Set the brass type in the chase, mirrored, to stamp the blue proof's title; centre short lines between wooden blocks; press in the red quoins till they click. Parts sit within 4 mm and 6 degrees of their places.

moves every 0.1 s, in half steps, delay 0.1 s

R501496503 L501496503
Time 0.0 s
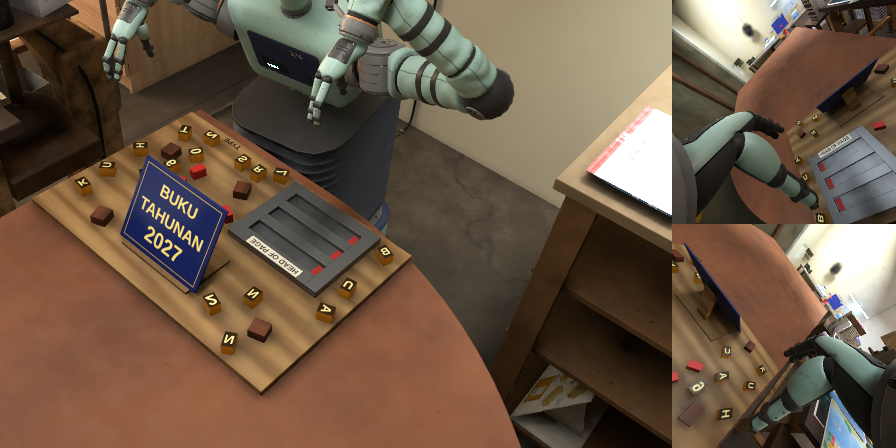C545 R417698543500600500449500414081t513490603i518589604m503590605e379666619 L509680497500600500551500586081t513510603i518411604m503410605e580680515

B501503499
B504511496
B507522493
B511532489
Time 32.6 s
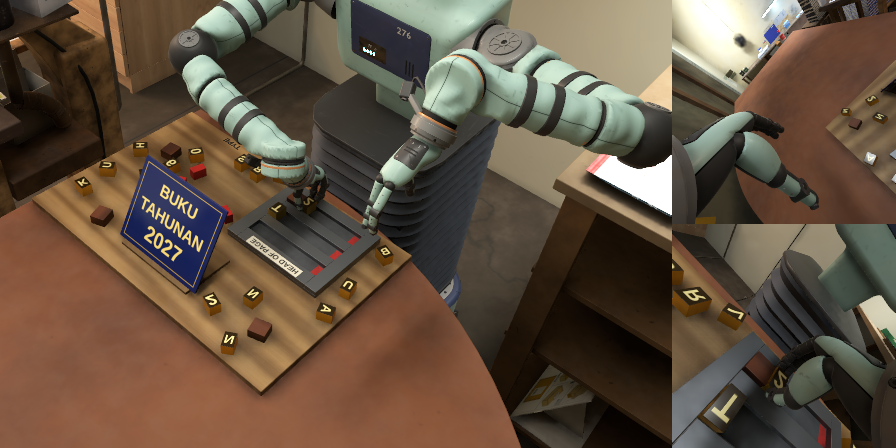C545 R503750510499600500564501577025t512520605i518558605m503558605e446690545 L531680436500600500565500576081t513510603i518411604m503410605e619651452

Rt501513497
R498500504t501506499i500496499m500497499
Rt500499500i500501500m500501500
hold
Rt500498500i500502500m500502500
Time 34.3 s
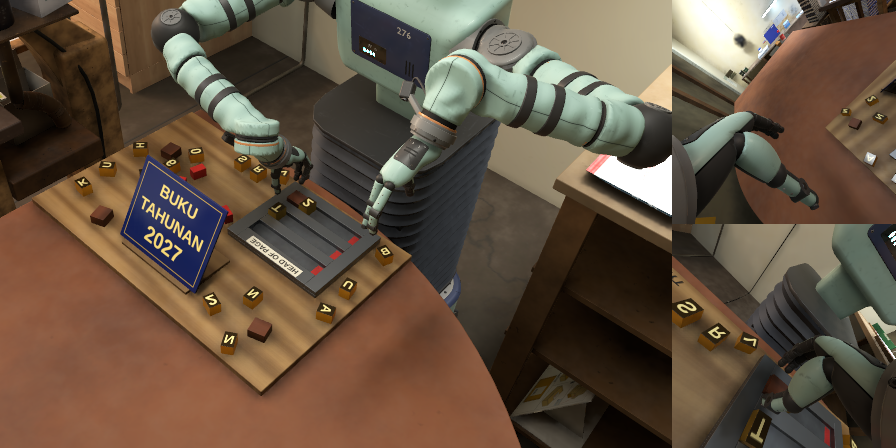C545 R486744521499600500575501566043t513512605i518567606m503567605e433684559 L531680436500600500565500576081t513510603i518411604m503410605e619651452

R411498558500522500500
R411498558500522500500
R411498558502522501500
R411498558502522501500
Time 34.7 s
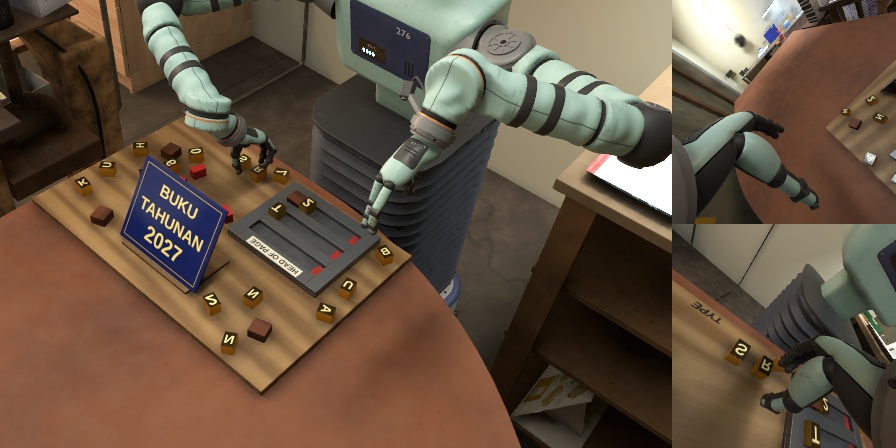C545 R469744532500600500584501554043t513512605i518567606m503567605e425680581 L531680436500600500565500576081t513510603i518411604m503410605e620651452

R412498556500522500500
R413498555500522500500
R425502550502518501500
R438506541502514501500
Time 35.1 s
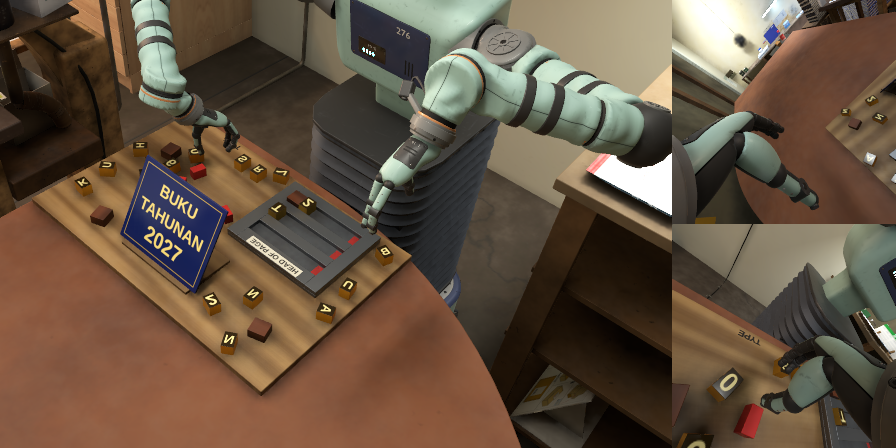C545 R450744544500600500592500540043t513512605i518567606m503567605e423676599 L531680436500600500565500576081t513510603i518411604m503410605e619651452

R457516529500510500500
R474524518500508500500
R488516509
hold
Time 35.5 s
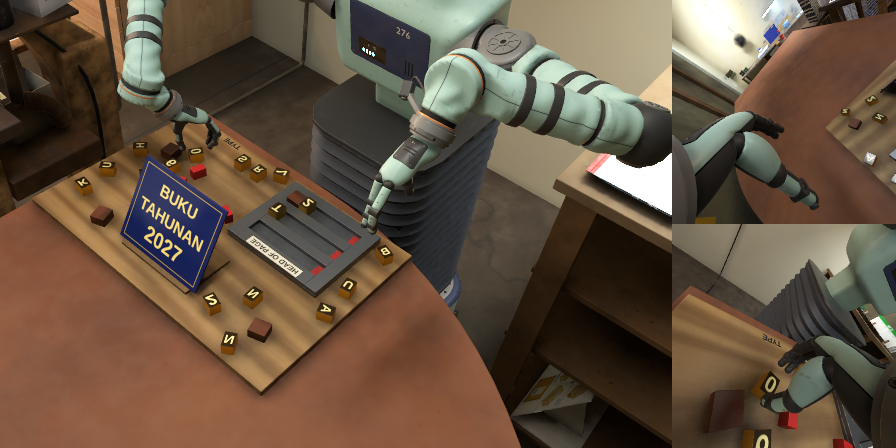C545 R443749548500600500594500534043t513512605i518567606m503567605e423677604 L531680436500600500565500576081t513510603i518411604m503410605e619651452

R502498501
hold
R502500501t500503500i500497500m500497500
R503512499t500506500i500495500m500495500
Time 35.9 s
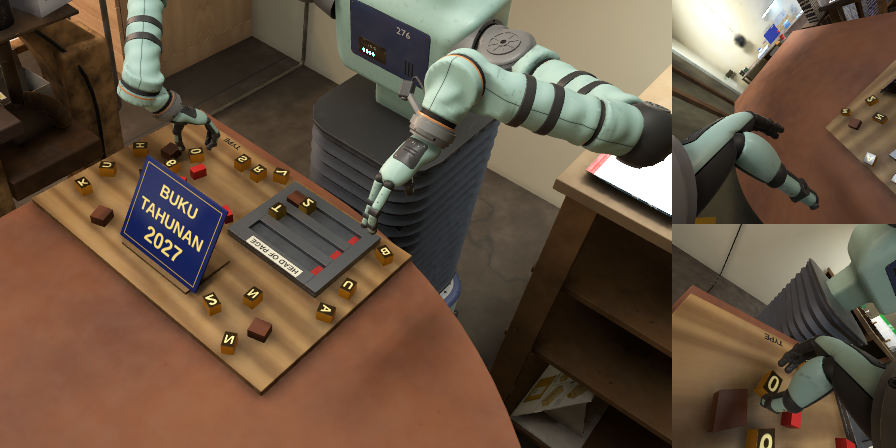C545 R443749548500600500594500534042t513512605i518567606m503567605e423677604 L531680436500600500565500576081t513510603i518411604m503410605e619651452

R505522498502500501500i500495500m500495500
R505516498t500505500i500494500m500495500
Rt500505500i500494500m500495500
R502498501i500494500m500495500
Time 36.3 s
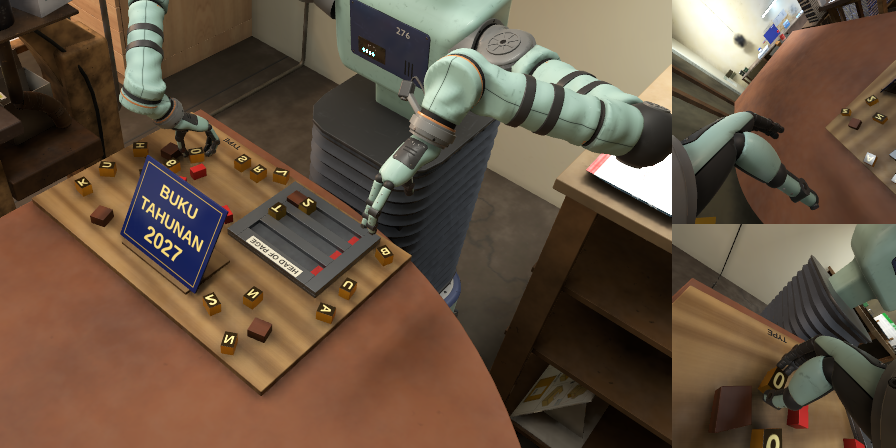C545 R443753547500600501594500534030t513518605i518560606m503561605e423679602 L531680436500600500565500576081t513510603i518411604m503410605e619651452

Rt500505500i500494500m500495500
Rt500501500i500498500m500499500
Rt500507498i500496498m500499499
Rt501513497i500493498m500497499
R502492501t501516496i500491497m500496498
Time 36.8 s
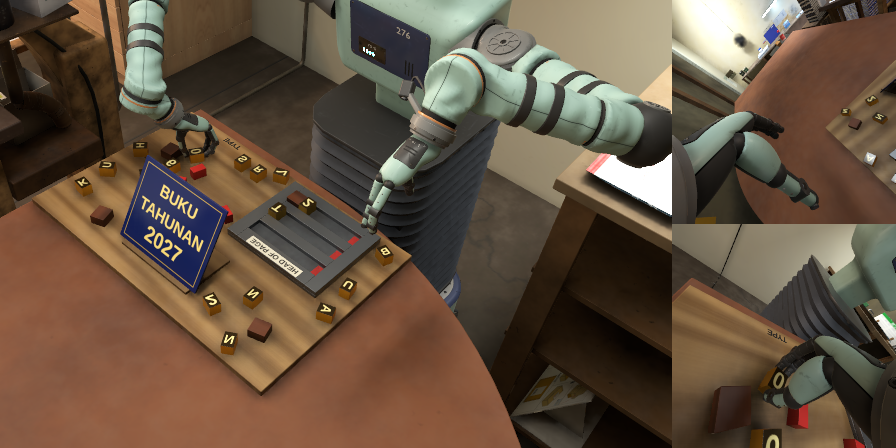C545 R443752547500600501594500534027t513519605i518558605m503559605e423679602 L531680436500600500565500576081t513510603i518411604m503410605e619651452

R502470501
R502450501i499490497m501495498
R515446494499496502500
R530452482499492502500i499490498
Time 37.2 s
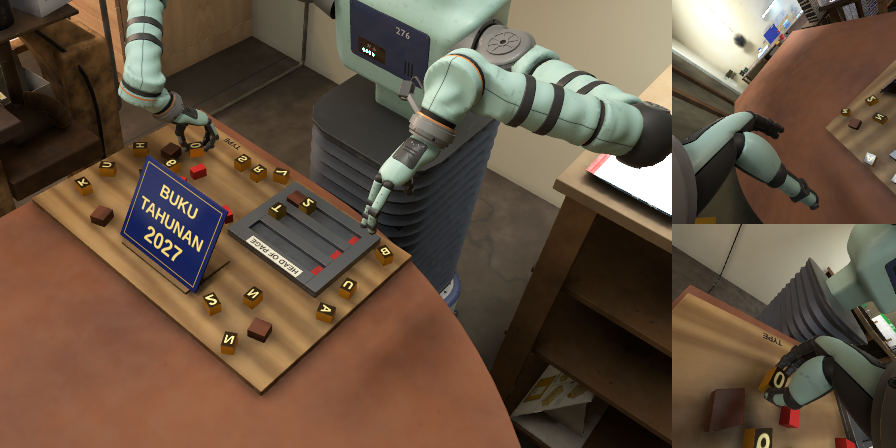C545 R444746547499600500594501535025t513520605i518557605m503558605e423675603 L531680436500600500565500576081t513510603i518411604m503410605e619651452

R551470469499490502500e496494461
R569490458499486502500e498508442
R584496451499482502500
R594496445496478503500
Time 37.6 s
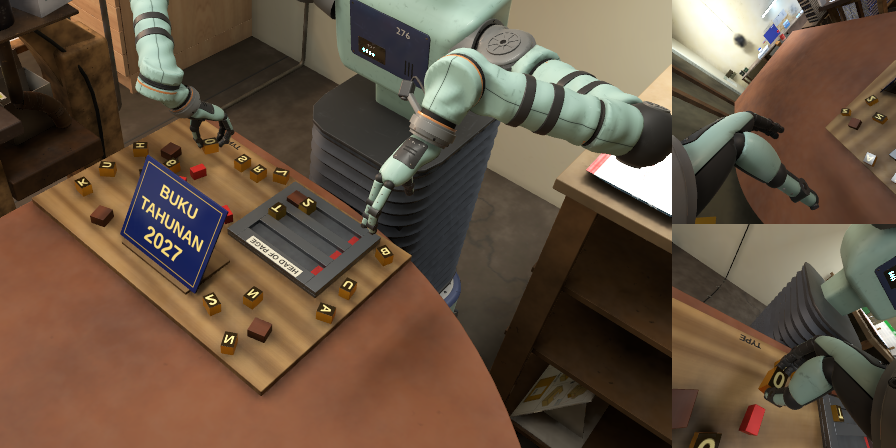C545 R459741538497600499589503545025t513520605i518557606m504558605e423676591 L531680436500600500565500576081t513510603i518411604m503410605e619651452

R599496440496478503500
R602496440496478503500
R599496440496478503500
R599496440496480503500
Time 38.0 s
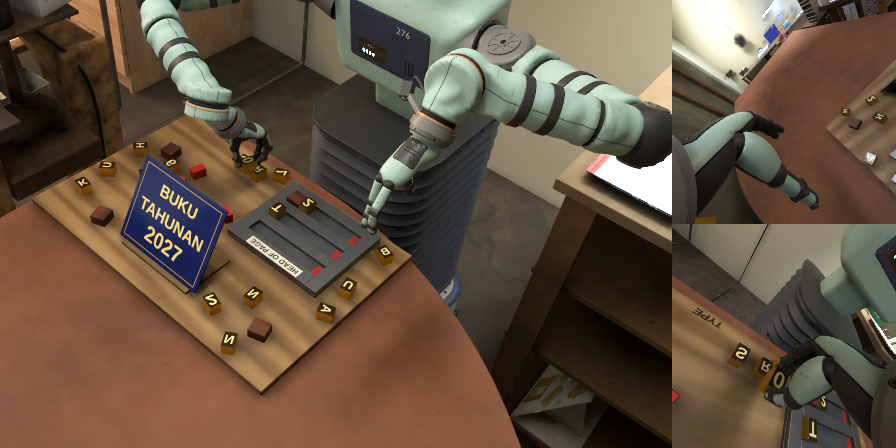C545 R478741526495600497581506559025t513520605i518557606m504558605e428681568 L531680436500600500565500576081t513510603i518411604m503410605e619651452

R599498440496480503500
R596498441496480503500
R584496451496482503500
R568498460496484500500
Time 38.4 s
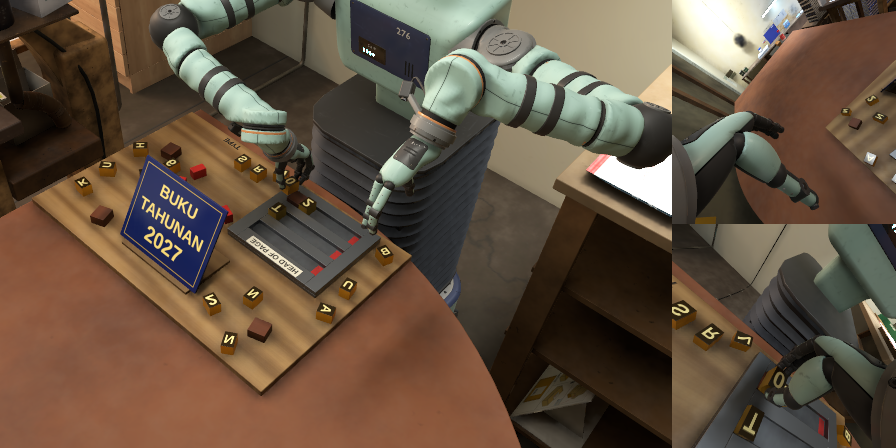C545 R500741512493600495570509570025t513520605i518557606m504558605e442683546 L531680436500600500565500576081t513510603i518411604m503410605e619651452

R548504471496490500500
R529512484497494501500
R513520493
R502524501
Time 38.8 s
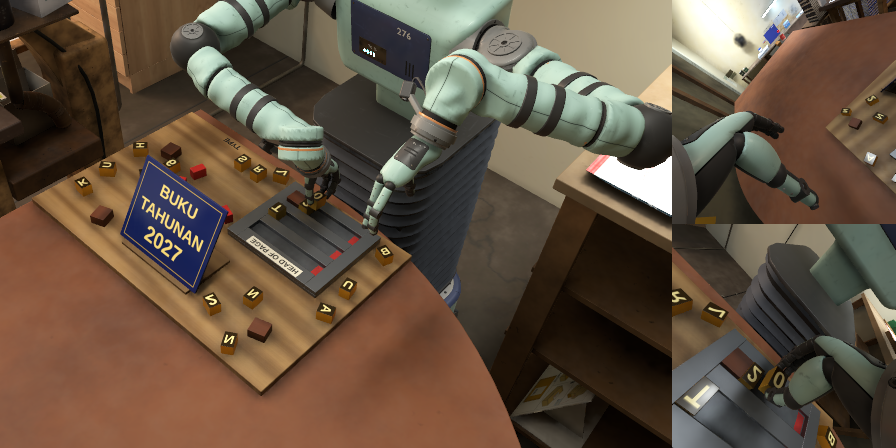C545 R509744506493599493565510575025t513520605i518557606m504558605e449686540 L531680436500600500565500576081t513510603i518411604m503410605e619651452

R498516504
hold
Rt502515496
hold
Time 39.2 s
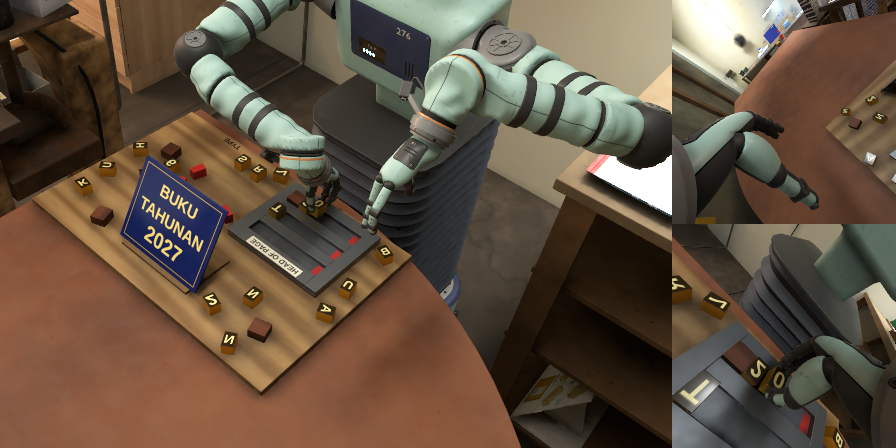C545 R509747506493599492565510575025t513520605i518557606m504558605e449687540 L531680436500600500565500576081t513510603i518411604m503410605e619651452

hold
hold
R498498504
hold
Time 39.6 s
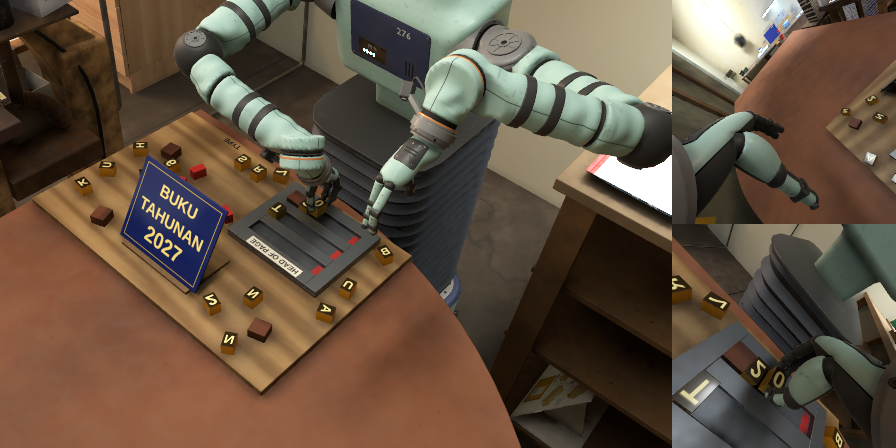C545 R509747506493599492565510575025t513520604i518557606m504558605e449687540 L531680436500600500565500576081t513510603i518411604m503410605e619651452

R498496504
hold
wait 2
R501500503
R501504503503500504500
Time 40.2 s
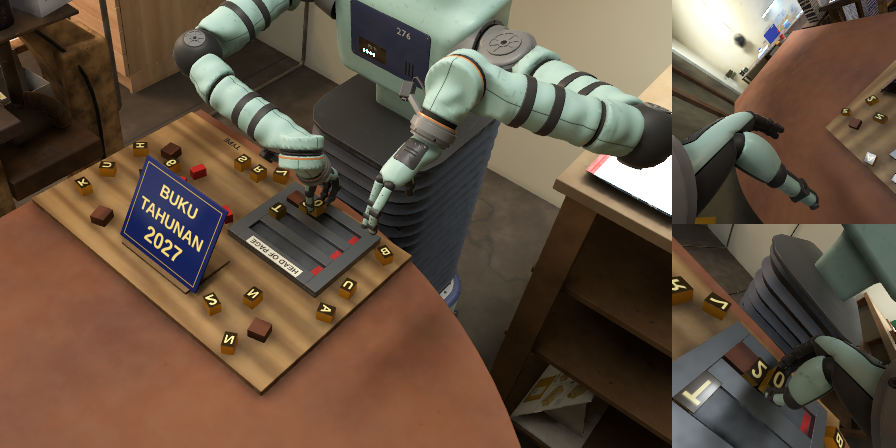C545 R509747506493599492565510575025t513520604i518557606m504558605e449687541 L531680436500600500565500576081t513510603i518411604m503410605e619651452

R500504504
R502500505501502503500
R500500504503502499500
R497504501508500493500
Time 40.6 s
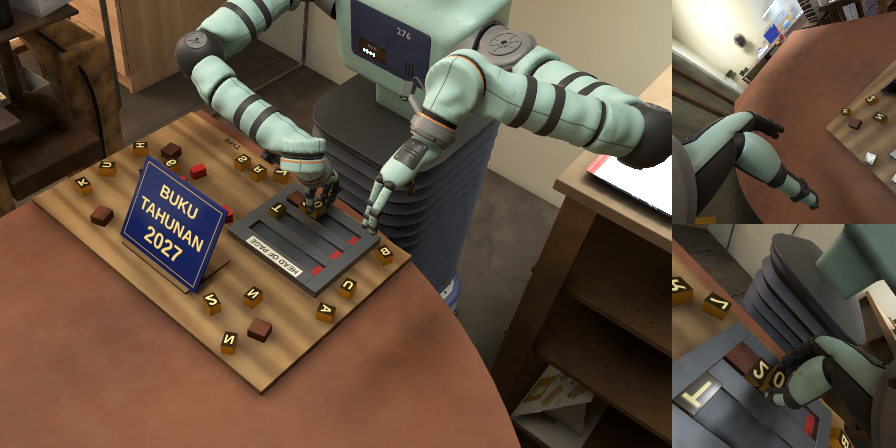C545 R509748507491599494565511575025t513520604i518557606m504558605e450688540 L531680436500600500565500576081t513510603i518411604m503410605e619651452

R496506500510500490500
R495504502509500491500
R495502502506500494500
hold
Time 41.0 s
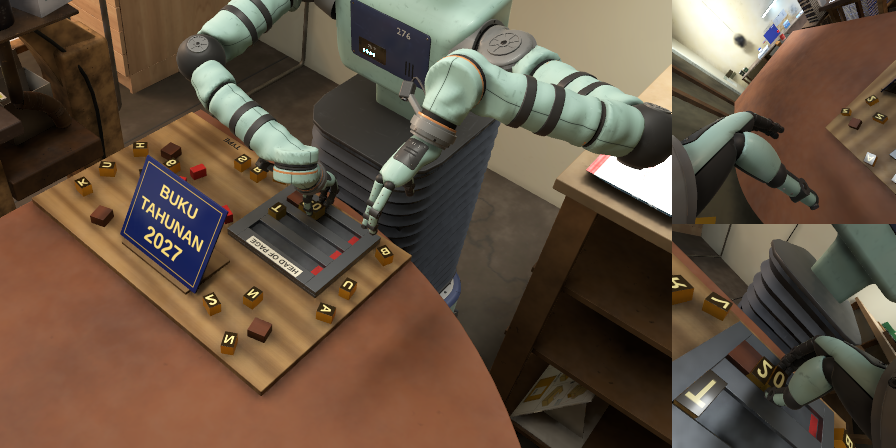C545 R508750507497600501566501575025t513520604i518558606m504558605e451690540 L531680436500600500565500576081t513510603i518411604m503410605e619651452

hold
R498498504t502513497m499496499
R498500504t501506499i500496499m500498500
Rt500499500i500501500m501500500
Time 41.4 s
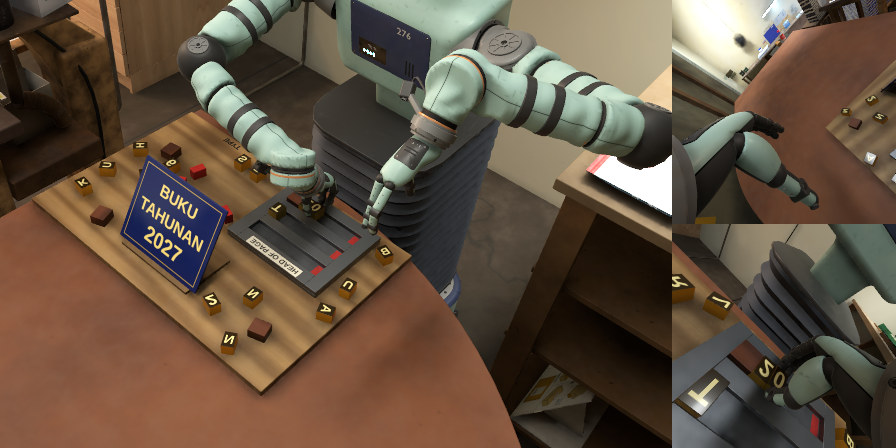C545 R508750507498600502566500575026t513520605i518558606m503559605e450690540 L531680436500600500565500576081t513510603i518411604m503410605e619651452

Rt500499500m501501500
R501496503t500498500i500502500m500502500
R501494503t500498500i500502500m500503500
R501488503t500496500i500504500m500504500
R501484503t500493500i500508500m500507500
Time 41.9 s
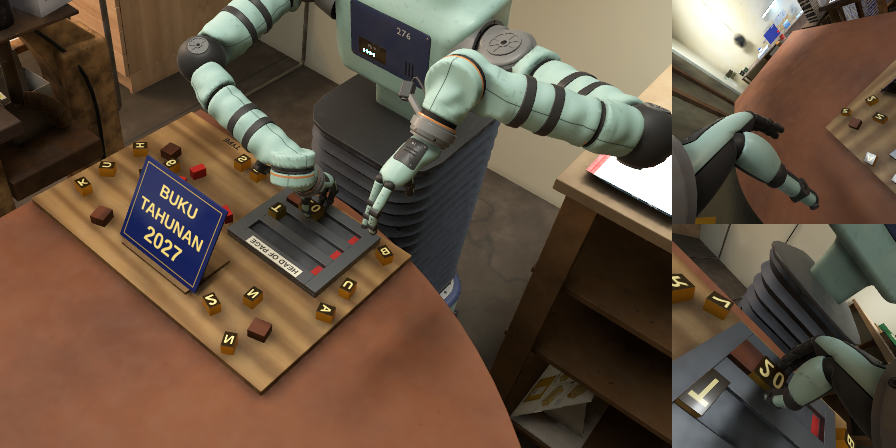C545 R508750507498600502566500575031t513517605i518560606m504561605e450690540 L531680436500600500565500576081t513510603i518411604m503410605e619651452

R499476502t500495500i500506500m500505500
R498470504500502500500
R491476504500510500500
R480486507500522500500
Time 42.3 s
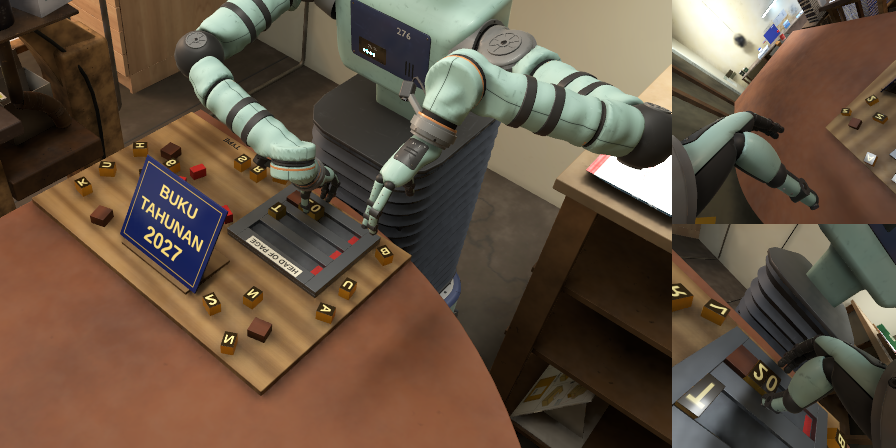C545 R508745507498600502567500574042t513512605i518567606m504567605e448687541 L531680436500600500565500576081t513510603i518411604m503410605e619651452

R466492511500540500500
R454496513500556500500e446496561
R443498517500568500500
R437498520500576500500
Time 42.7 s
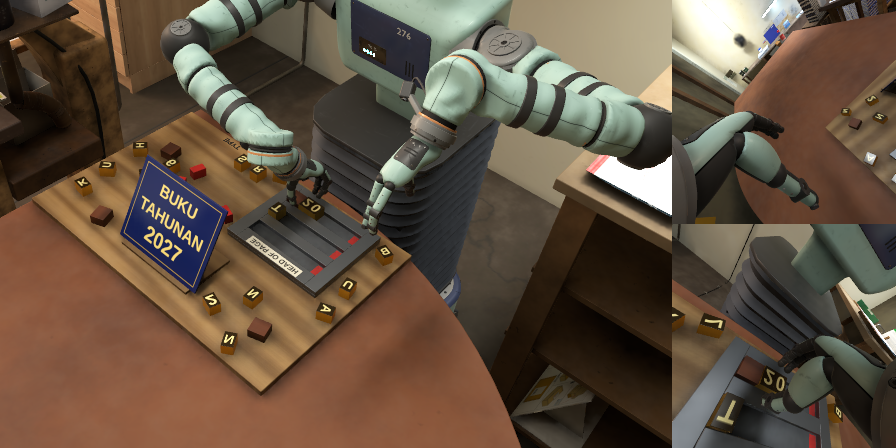C545 R499744509498600502588501547042t513512605i518567606m504567605e437686554 L531680436500600500565500576081t513510603i518411604m503410605e619651452

R435498519498578499500
R435498519498578499500
R435498519498580499500
R435498519500580500500
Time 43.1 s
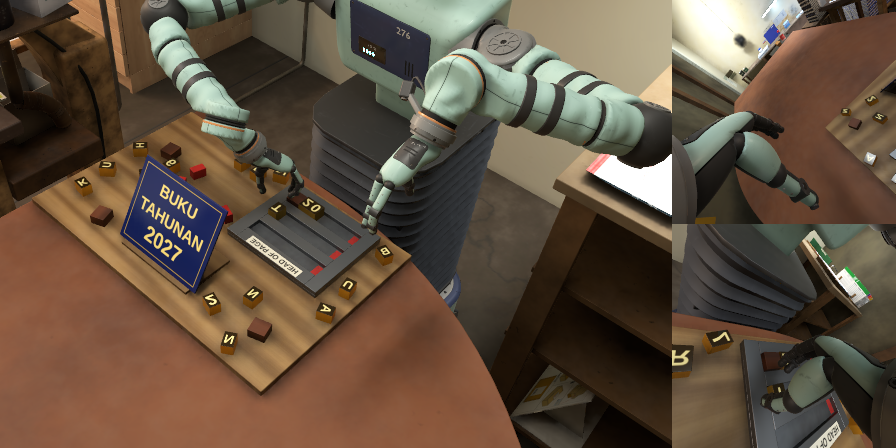C545 R484744512500600502599501487042t513512605i518567606m504567605e426684577 L531680436500600500565500576081t513510603i518411604m503410605e620651452

R435496519500578500500
R435496519498578499500
R436498517500578500500
R438498518499578502500
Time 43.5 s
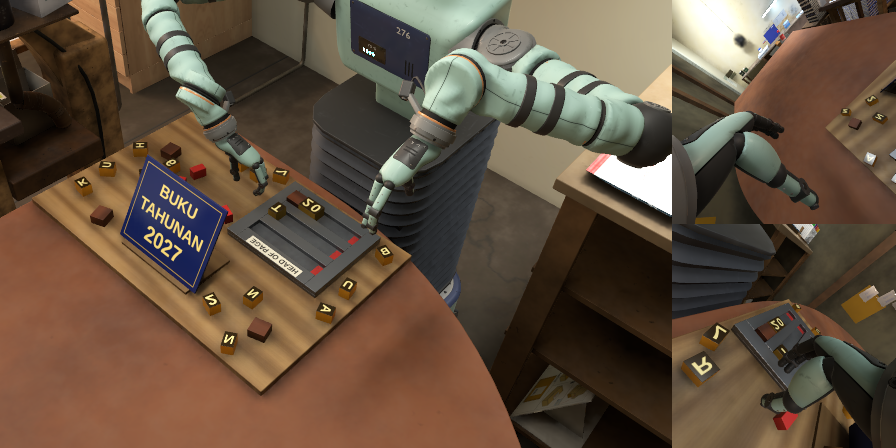C545 R470744516501600501574500432042t513512605i518567606m504567605e423679596 L531680436500600500565500576081t513510603i518411604m503410605e619651452

R438498518499578502500
R436498517500578500500
R436498517500580500500
R436498517499580502500
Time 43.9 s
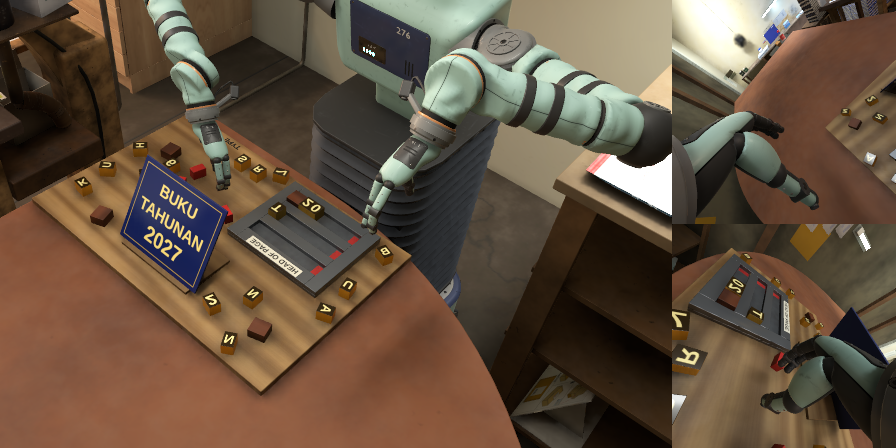C545 R455744520502600501522500403042t513512605i518567606m504567605e424677608 L531680436500600500565500576081t513510603i518411604m503410605e619651452

R436496517499580502500
R436496517501580503500
R436498517501580503500
R434498516501580503500
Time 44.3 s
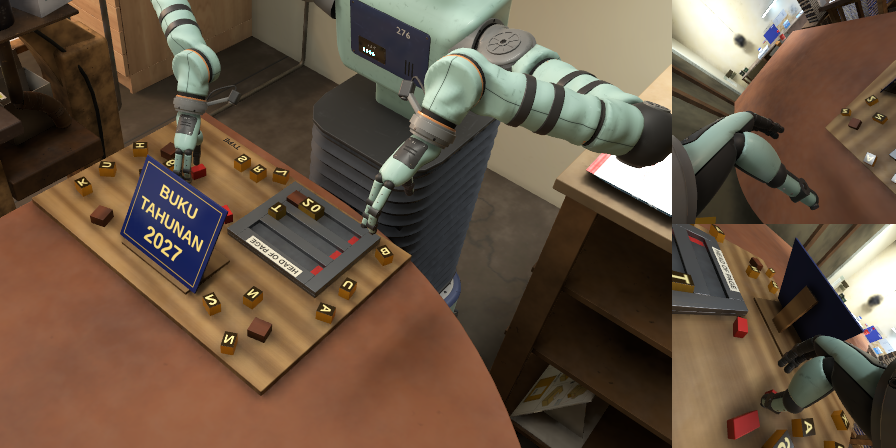C545 R441744523501600500462500407042t513512605i518567606m504567605e425679613 L531680436500600500565500576081t513510603i518411604m503410605e619651452

R434498516501580503500
R436500517501578503500e497512473
R446502516502570501500
R457506513502558501500
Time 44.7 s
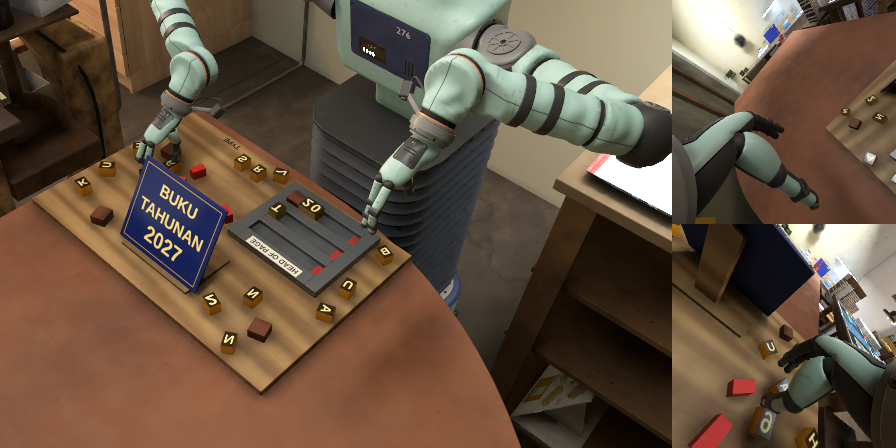C545 R426744527501600499417500444042t513512605i518567606m504567605e425681610 L531680436500600500565500576081t513510603i518411604m503410605e619651452

R470516509502540501500
R481524506502524501500
R491516504502512501500
R499504502
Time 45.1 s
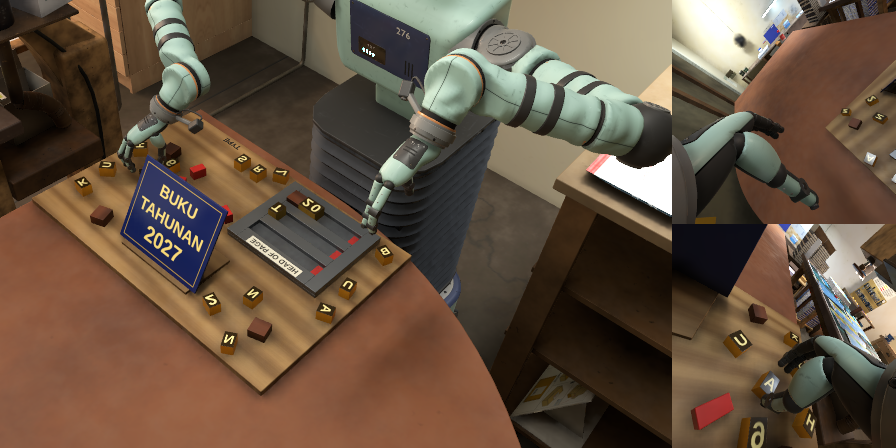C545 R420748528500600500405500469042t513512605i518567606m504567605e425685607 L531680436500600500565500576081t513510603i518411604m503410605e619651452

hold
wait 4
R502496501
hold
hold
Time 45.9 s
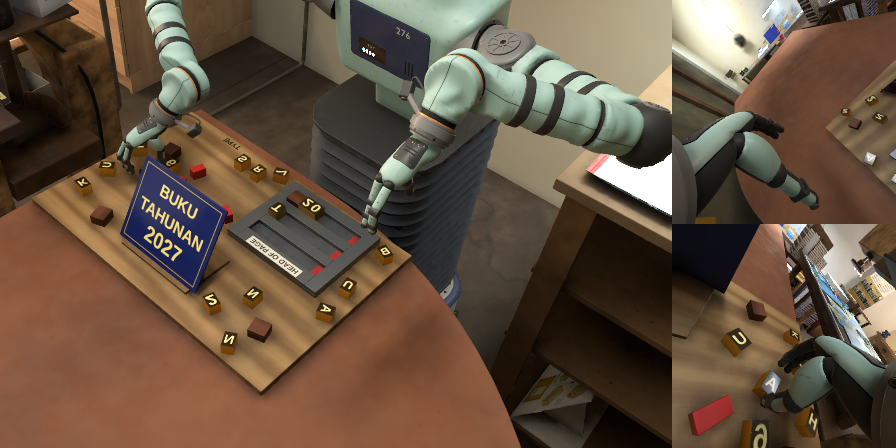C545 R420748528500600500405500469042t513512605i518567606m504567605e425685606 L531680436500600500565500576081t513510603i518411604m503410605e619651452

R503512499t500505500i500497500m499497500
R503524499499502502500t500507500i500494500m499495500
R502516501i500494500
Rt500505500i500493500m500495500
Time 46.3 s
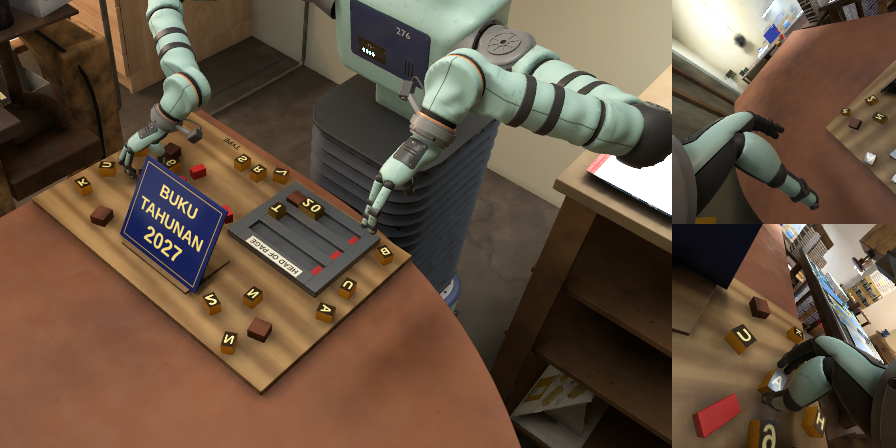C545 R420752528500600500405500470033t513517605i518562606m503563605e425688606 L531680436500600500565500576081t513510603i518411604m503410605e619651452

R502498501500500500500t500505500i500493500m500495500
Ri500493500m500495500
Rt500499500i500498499m500495500
Rt500504499i500495499m500499500
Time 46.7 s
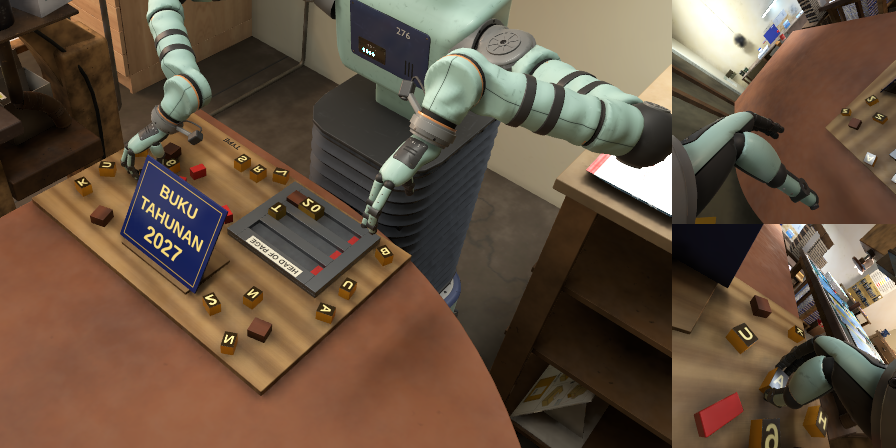C545 R420752528500600500405500470027t513518605i518558606m503558606e425688606 L531680436500600500565500576081t513510603i518411604m503410605e619651452

Rt501511498i500493498m500499499
R501492503t501517496i500490497m500498498
R501470503i499490497m500497498
R503450499i499489497m500495499
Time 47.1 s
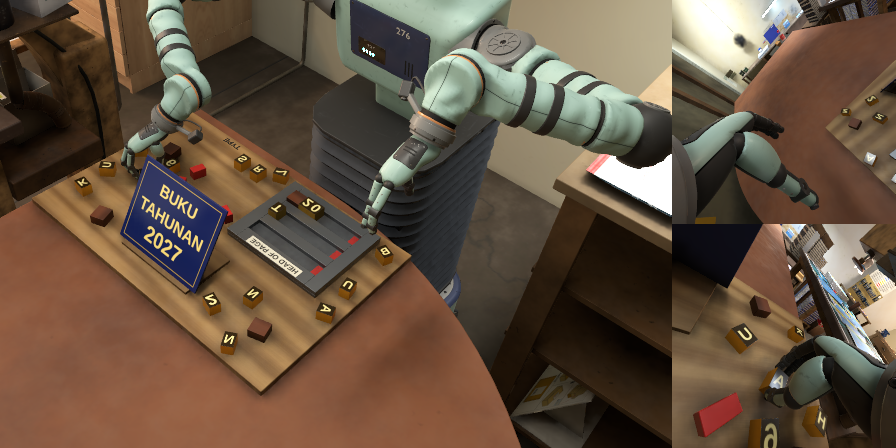C545 R420750528500600500405499470025t512520605i518557606m503559605e425687606 L531680436500600500565500576081t513510603i518411604m503410605e619651452

R516446495500496500500t502515496
R534452489501492498500
R557470479502488496500
R577488472502484496500
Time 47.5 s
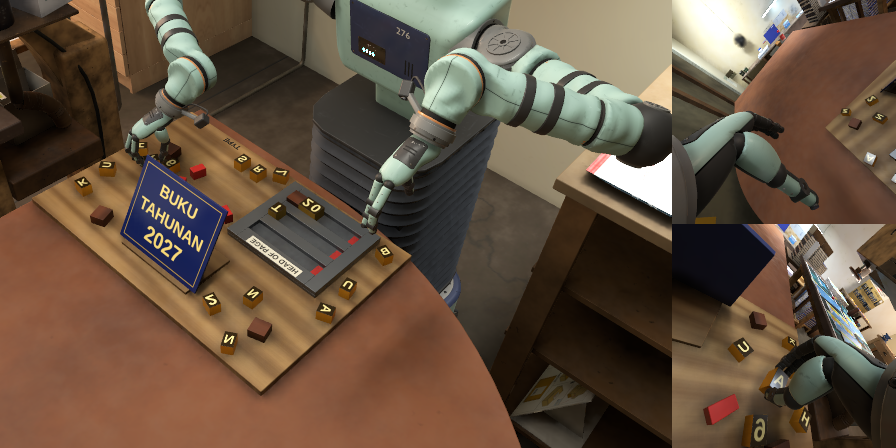C545 R428741525501600500406501465025t513520605i518557606m503558606e424684603 L531680436500600500565500576081t513510603i518411604m503410605e619651452

R594496465502480496500
R606498460502476496500e506526430
R611498461502476496500e511526422
R611496461503476495500e516528417
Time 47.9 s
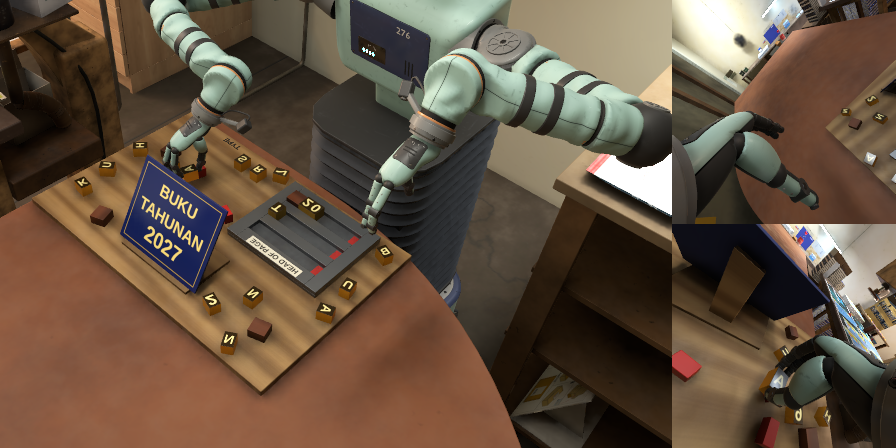C545 R450741517503600502414503450025t513520605i518557606m503558606e426689589 L531680436500600500565500576081t513510603i518411604m503410605e619651452

R611498461503476495500e523528412
R610496458501476494500
R610496458501476494500
R608496461502478496500
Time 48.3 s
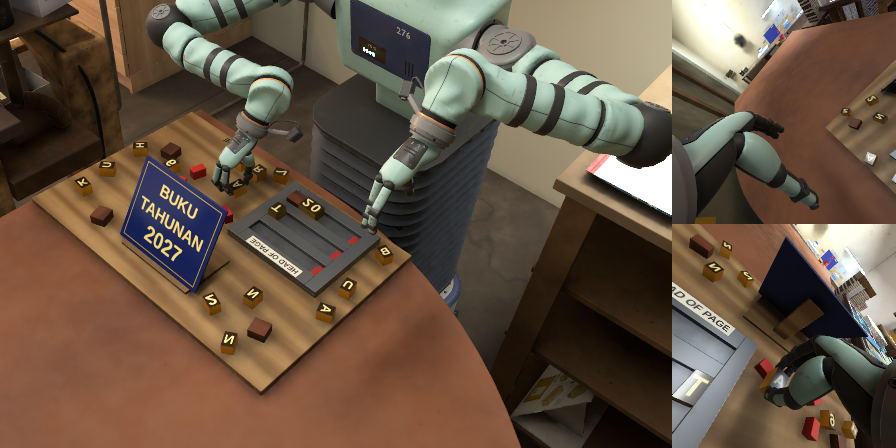C545 R475741507506600505425508435025t513520605i518557606m503558606e432695568 L531680436500600500565500576081t513510603i518411604m503410605e619651452

R594496467502480496500
R576498473502482496500
R555504482502488496500
R533510491501494498500
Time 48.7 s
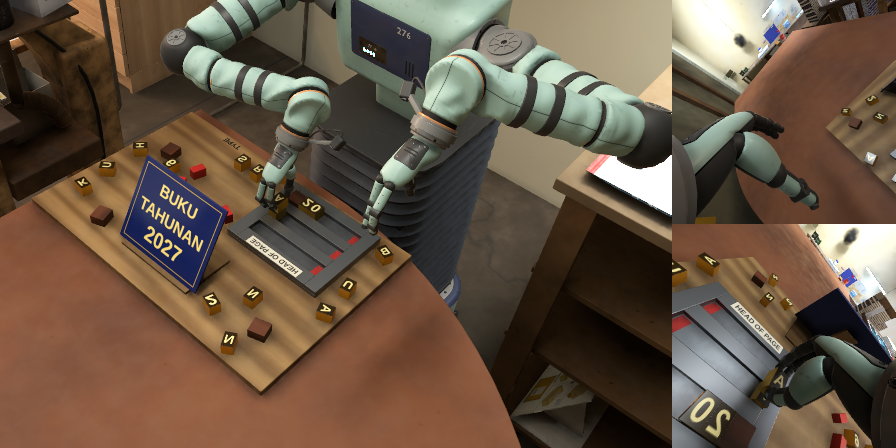C545 R492742501506599508434510426025t513520605i518557606m503558606e441697554 L531680436500600500565500576081t513510603i518411604m503410605e619651452

R515520497
R504526502498498499500
R498516504
hold
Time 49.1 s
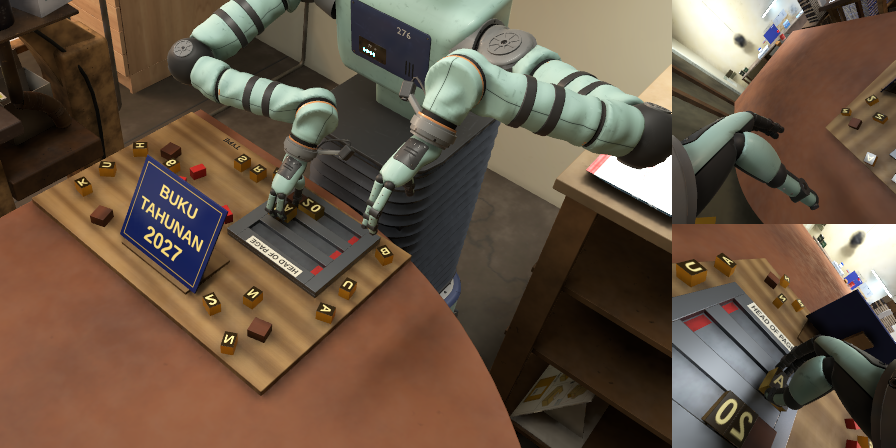C545 R494747500507599508435510424025t513520605i518557606m503558606e443701555 L531680436500600500565500576081t513510603i518411604m503410605e619651452

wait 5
R500496504
hold
hold
R499496502
R498500504501502503500
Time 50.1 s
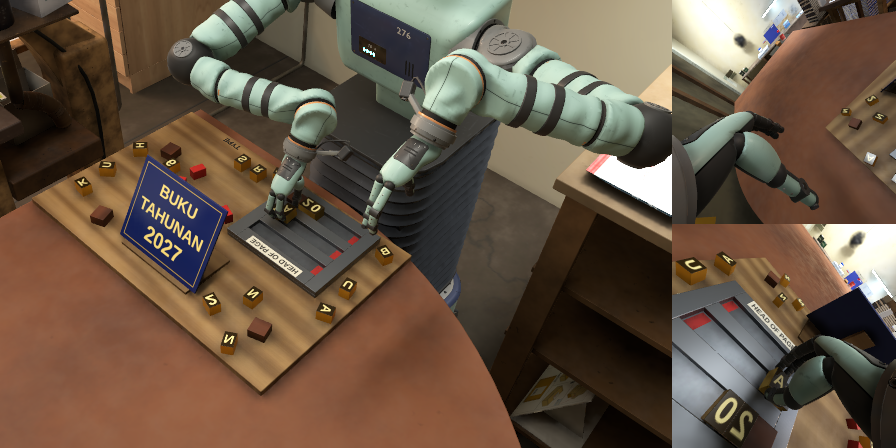C545 R494747500507599508435510425025t513520605i518557606m503558606e443701555 L531680436500600500565500576081t513510603i518411604m503410605e619651452

R497502505
R496502503501502503500
R497502501
R500502504495500504500
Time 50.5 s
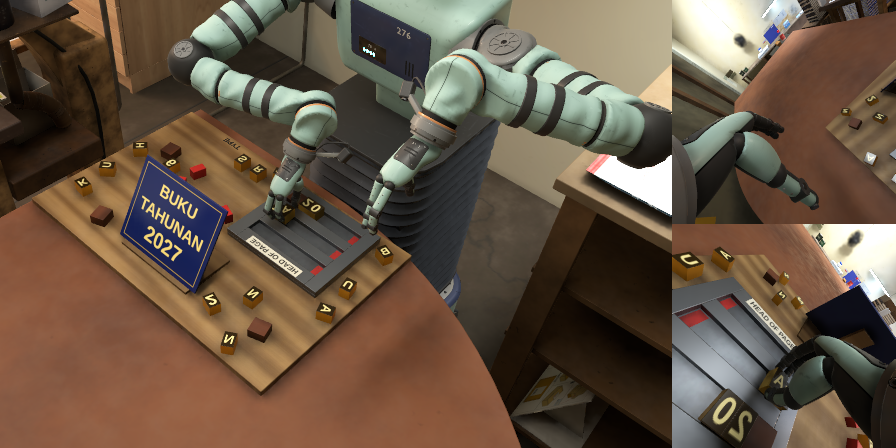C545 R493748500505600508434510426025t513520605i518557606m503558606e443701555 L531680436500600500565500576081t513510603i518411604m503410605e619651452

R502504508489500508500
R502506508488500509500
R501504507492500507500
R500500504495500504500
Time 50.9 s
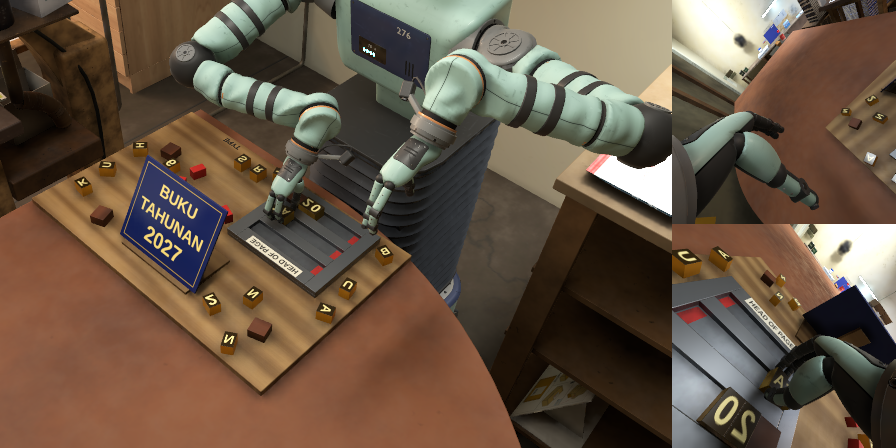C545 R493750501499600502434501425025t513520605i518557606m503558606e444703555 L531680436500600500565500576081t513510603i518411604m503410605e619651452

R500498504
hold
hold
Rt500513497i500490498m501496498
R498500504t500506499i500495499m500498499
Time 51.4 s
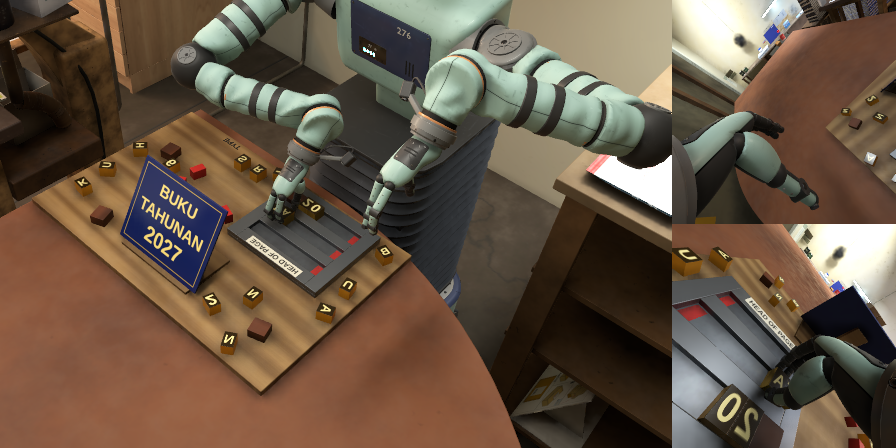C545 R493750501498600501434499425025t513520605i518557606m503558605e444704555 L531680436500600500565500576081t513510603i518411604m503410605e619651452

Rt500499500i499500500m500501500
R501496503t500499500i500501500
Rt500499500i500502500m500502500
R501494503t500498500i500502500m500503500
R501490503t500496500i500504500m500504500
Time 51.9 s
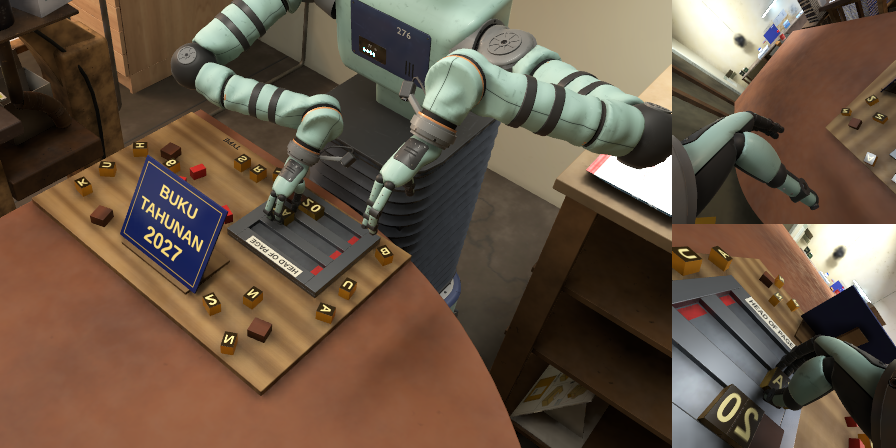C545 R493750501498600501434499425029t513518605i518559606m503560605e444704555 L531680436500600500565500576081t513510603i518411604m503410605e619651452

R499484502t500493500i500508500m500507500
R499474502t500495500
R498466504
R489454503500504500500
